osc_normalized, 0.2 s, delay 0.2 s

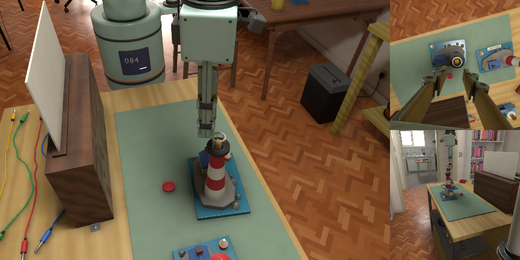R 852 89 290, 1 0 -100, 92 -38 1, 44. Camera 1282 -59 696, -69 19 -69, 27 96 0

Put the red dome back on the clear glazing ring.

[-0.086, -0.147, -0.205, 0.000, 0.000, 0.000, 0.37]
